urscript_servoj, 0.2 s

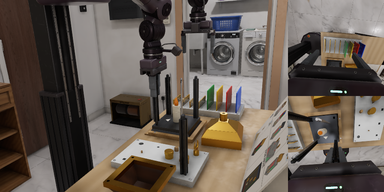R joints 74 17 -112 94 -64 -17 -14, 378 -37 125, 0 0 -100, -1 -100 0, 16. L joints 95 57 -118 107 -67 -4 48, 433 279 227, 0 0 -100, 100 0 0, 110. Torso joints 945. Base. Camera 758 -798 376, -47 83 -29, 88 47 -6
servoj([1.2926, 0.3053, -1.9569, 1.6453, -1.1142, -0.3010, -0.2429]) # right
rq_move(219) # right
servoj([1.6566, 0.9996, -2.0510, 1.8628, -1.1634, -0.0709, 0.8365]) # left
rq_move(0) # left
set_torso([0.945])
set_base([0.000, 0.000, 0.0000])

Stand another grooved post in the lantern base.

servoj([1.2744, 0.2982, -1.9687, 1.6233, -1.0920, -0.3161, -0.2592]) # right
rq_move(255) # right
set_base([0.000, 0.000, -0.0001])
